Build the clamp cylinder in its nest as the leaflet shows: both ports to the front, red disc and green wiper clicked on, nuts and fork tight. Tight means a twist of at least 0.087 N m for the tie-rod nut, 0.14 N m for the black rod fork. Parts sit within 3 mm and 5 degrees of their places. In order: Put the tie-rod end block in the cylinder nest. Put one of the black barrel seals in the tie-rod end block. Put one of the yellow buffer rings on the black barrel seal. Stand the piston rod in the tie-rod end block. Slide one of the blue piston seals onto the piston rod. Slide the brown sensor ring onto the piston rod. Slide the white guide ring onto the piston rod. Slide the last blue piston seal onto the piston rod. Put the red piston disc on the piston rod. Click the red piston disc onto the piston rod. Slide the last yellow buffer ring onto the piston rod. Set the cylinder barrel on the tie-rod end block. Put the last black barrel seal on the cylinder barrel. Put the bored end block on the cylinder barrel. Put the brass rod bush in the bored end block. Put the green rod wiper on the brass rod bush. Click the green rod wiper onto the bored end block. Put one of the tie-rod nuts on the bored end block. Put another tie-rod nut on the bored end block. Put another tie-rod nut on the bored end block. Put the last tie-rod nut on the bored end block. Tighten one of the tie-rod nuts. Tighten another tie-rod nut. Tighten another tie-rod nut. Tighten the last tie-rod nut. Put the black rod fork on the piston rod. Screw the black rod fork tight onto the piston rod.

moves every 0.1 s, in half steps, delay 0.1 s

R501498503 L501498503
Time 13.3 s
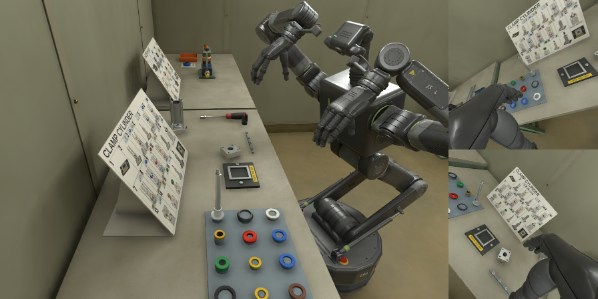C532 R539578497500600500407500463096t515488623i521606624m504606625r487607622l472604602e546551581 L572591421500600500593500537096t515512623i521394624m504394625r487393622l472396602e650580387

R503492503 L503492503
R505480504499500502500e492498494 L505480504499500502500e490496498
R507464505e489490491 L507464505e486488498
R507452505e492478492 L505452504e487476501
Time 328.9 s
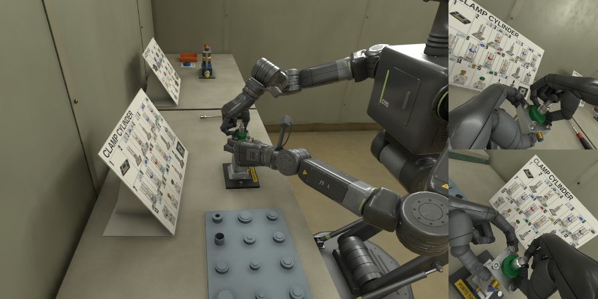C532 R507614459500600500408500461000t518538605i519558606m506544567r490540559l478541553e563594534 L513615448492534594600500508052t515486624i523419625m506419626r490457556l478458551e594598348

R498500504500394500500i500502500r500500501
R498498504500390500500e492478503
R500498500498398499500
R501498498498412499500
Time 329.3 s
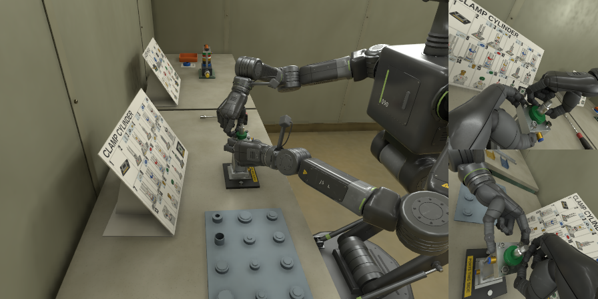C532 R506614459500600501454501411000t520537605i519560606m506544568r490540560l478541554e563591537 L513615448492534594600500508052t515486624i523419625m506419626r490457556l478458551e594598348

R502498496498438499500t499500499
hold
R502498501500492500500
hold
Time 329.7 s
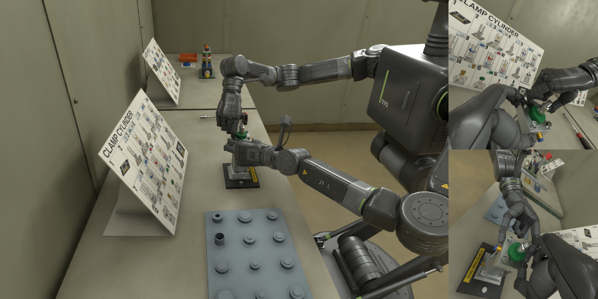C532 R506614459500600500488500401001t519536605i519560606m506544568r490540560l478541554e561588532 L513615448492534594600500508052t515486624i523419625m506419626r490457556l478458551e594598347

Rt499502500
Rt498499501i499499502m500500507r500500506l501498505
R503498499500498500500i500498502
R500498500500504500500t499498501i500497502
R500500500500530500500t500502500i500499500m500500501
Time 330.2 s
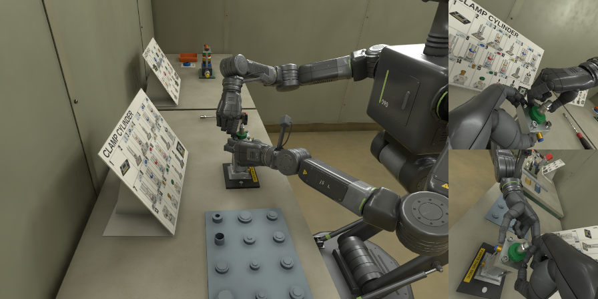C532 R506614459500600500489500401002t518535606i518559607m507543574r490540565l479539559e561588532 L513615448492534594600500508052t515486624i523419625m506419626r490457556l478458551e594598347

R501502503500560500500t501507497i501496497m500500498r500500498l500501499
R503502503502588501500t501512494i501493495m500500497r500500497l500500497e521544518
R503500503502604501500m500500497e520554500
R504498502500614500500t501510495i501493497m500500497r500500497l501500497
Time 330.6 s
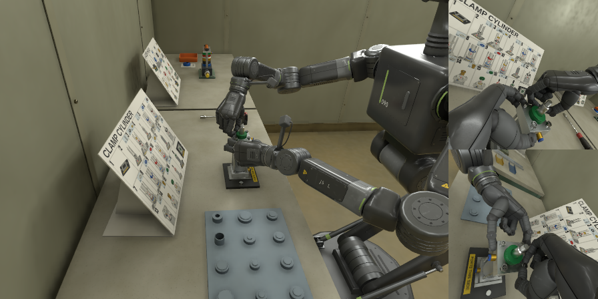C532 R506614459501600501446501416000t518537605i519557605m507544572r490540564l479539557e563592535 L513615448492534594600500508052t515486624i523419625m506419626r490457556l478458551e594598347

R504498502499610502500t501507497i501495498
R502498501499576502500t500502499i500498499m500500501r500500501l500500501
R502498501501526503500t500499500i500500499
R500498500502464501500t501498500i500501499 Lt502464490
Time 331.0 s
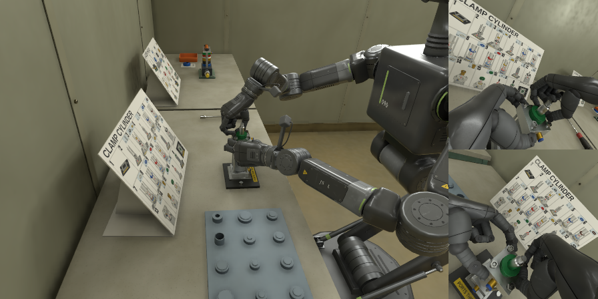C532 R506614459500600499407500463000t517537605i519557606m507544571r491540562l479539556e564597532 L513615448492534594600500508052t515486624i523419625m506419626r490457556l478458551e594598347

R499498502503414499500t501499500i500501500
R499498502500388500500
R500498500497384501500
R501498498497400501500i500499500
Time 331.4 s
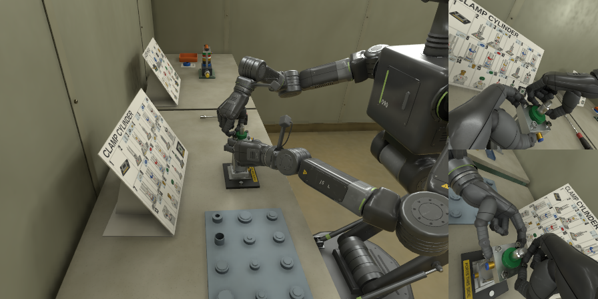C532 R506614459500600501443501418001t518535605i519559605m507544572r491540564l479539557e564595535 L513615448492534594600500508052t515486624i523419625m506419626r490457556l478458551e594598347

R501498498498418499500t499501501i499501502m500500503r499500502l500500502
R501498498498448499500t500505498i500498500m500500501r499500501l500500501
Rt501510496i501494498m500500497r500501498l500501498
R502500501500520500500t501511494i501492496m500500497r500500497
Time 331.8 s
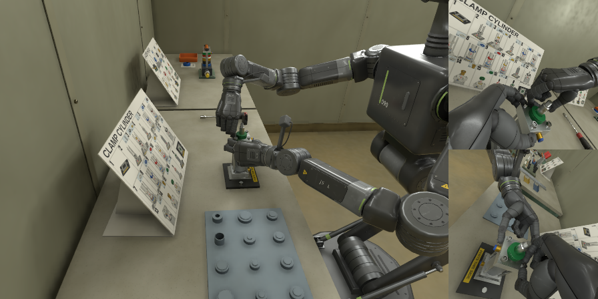C532 R506614459501600500488500401000t518536605i519559606m507543573r490540565l479539558e561591530 L513615448492534594600500508052t515486624i523419625m506419626r490457556l478458551e594598347

R504498502500552500500t501511495m500500497r500500497l501501497
R504498502502582501500i501493497m500500497r500500497l501501498
R504498502502602501500l501501498
R504498502500614500500m500500497r500501497l500500498
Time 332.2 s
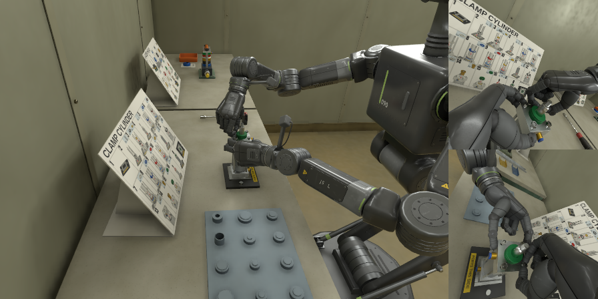C532 R506614459501600501449501414000t517538605i519557605m507544569r490541561l479541555e563594534 L513615448492534594600500508052t515486624i523419625m506419626r490457556l478458551e594598347

R504500502499614502500t502509496i501494498m500500498l500500498
R502498501499584502500t501503498i501497499m500500499r500500499l500500499
Rt500499500i500500499m500500502r500500502l500500501
R500500500503474499500t500499500i500501499m500500502
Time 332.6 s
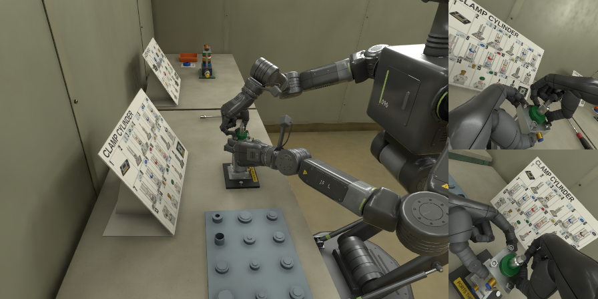C532 R506614459500600499407500462000t517537605i519558606m507544566r490541559l479541553e564596533 L513615448492534594600500508052t515486624i523419625m506419626r490457556l478458551e594598347

R500500500503422499500t500499500
R499500502500392500500i500501500
R499498502498386499500
R498498499497394501500
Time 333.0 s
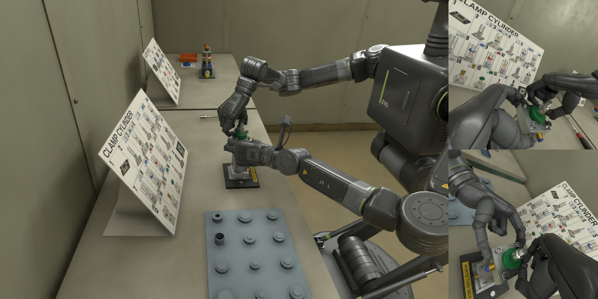C532 R506614459501600501439501421001t518536605i519559606m507544568r490541561l478541554e564595536 L513615448492534594600500508052t515486624i523419625m506419626r490457556l478458551e594598347

R499498497497410501500t500500501i499502502m499500506r500499505l500499505
R501498498497440501500t501504499i500498501m499500505r500499504
R503498499500472500500t501509496i501494498m500500501r500500501l500499501
R504500502500512500500t501512494i502491496m500500497r500500497l501501498
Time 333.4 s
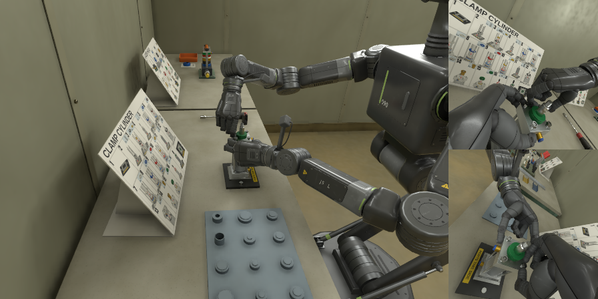C532 R506614459500600500488500401001t518536606i518560607m506543573r490540564l478540558e561591531 L513615448492534594600500508052t515486624i523419625m506419626r490457556l478458551e594598347

R504500502500546500500
R504500502500578500500t501510495i501493497m500500497r500500497l501501498e518530523
R504498502500600500500m500500497r500500497l500500498e519538510
R504498502500612500500t502510495m500500497l500500498
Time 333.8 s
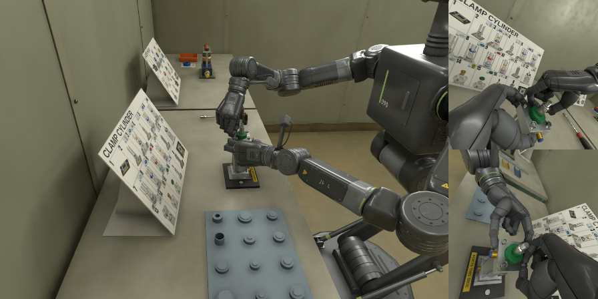C532 R506614459500600500452500412000t517538605i519557606m506543569r490540561l479541555e563594534 L513615448492534594600500508052t515486624i523419625m506419626r490457556l478458551e594598347

R502500501500616500500t502509495
R502498501502590501500t501504498i501497499
R503498499502548501500t500499500i501500500m500500502r500500501l500500501
R500498500502486501500t500499500i500501500m500500502
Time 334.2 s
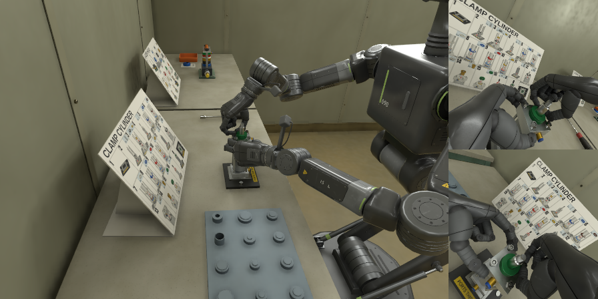C532 R506614459500600499408500462000t517538605i519558606m506543566r490540559l479541554e565598532 L513615448492534594600500508052t515486624i523419625m506419626r490457556l478458551e594597347

R500500500501430498500t500499500
R499500502500396500500
R498500499500386500500
R498498499499392502500
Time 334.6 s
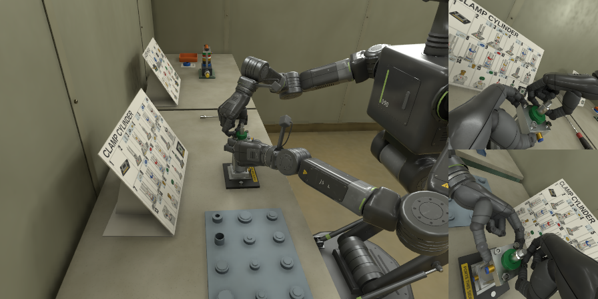C532 R506614459501600500436501423000t517536605i519559606m506543568r490540560l478541555e565597534 L513615448492534594600500508052t515486624i523419625m506419626r490457556l478458551e594598347

R501498498498406499500
R501498498498432499500t501504499i500499500m500500505r500500505l501499504
R501498498498466499500t501508496i501495498m500500502r500501503l501499502
R502500501500504500500t501512494i501491496m500501499r499501499l500500499
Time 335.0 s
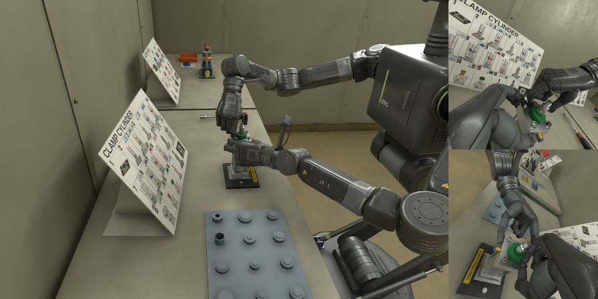C532 R506614459500600500487500401000t518536606i519559606m506543571r490540563l479540557e561592530 L513615448492534594600500508052t515486624i523419625m506419626r490457556l478458551e594598347

R504498502500540500500m500500497r500500497l500500498
R504498502500572500500t501510495m500500497r500500497l500500498
R504498502502594501500m500500497r500501497l501501498
R504498502502610501500t502510495m500500497r500501497
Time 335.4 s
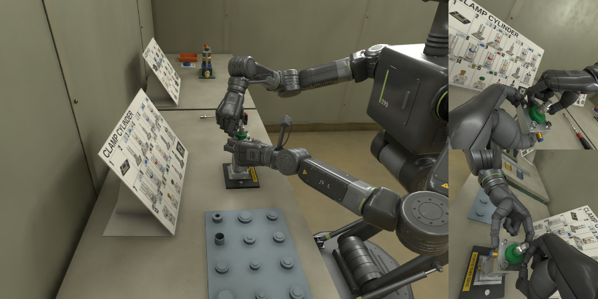C532 R506614459501600500456500410000t517538605i519557605m506543568r490540560l479540555e563594533 L513615448492534594600500508052t515486624i523419625m506419626r490457556l478458551e594598347

R504498502500618500500m500500497l500501498
R504498502499598502500t501505497i501496498m500500499r500500499
R502498501500558500500t500501500i500499500m500500502r500500501l500499501
R500498500500500500500t500499500i500501500
